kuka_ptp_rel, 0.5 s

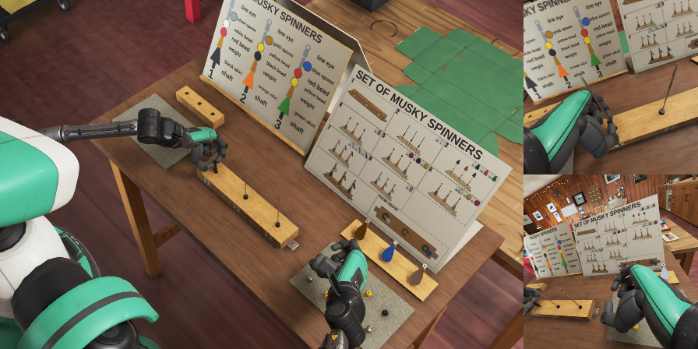R joints 61 88 -77 110 -44 17 -173, 490 -264 155, 12 81 -58, 99 -15 1, 11, tips 18 28 106, 18 65 107, 6 43 74, -10 40 66, -22 39 60. L joints 34 44 -44 110 33 -60 61, 522 119 57, 6 -36 -93, -100 -8 -3, 1, tips 17 -34 107, 19 -56 108, 7 -44 67, -10 -42 59, -21 -40 54. Torso joints 312. Base. Camera -10 -590 1181, 42 43 -80, 72 -69 1

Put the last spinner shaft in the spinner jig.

R: GRIP(10.9)
L: PTP_REL {A1 -0.95, A2 -0.45, A3 -0.41, A4 -0.82, A5 -1.33, A6 1.61, A7 0.19}
L: GRIP(0.4)
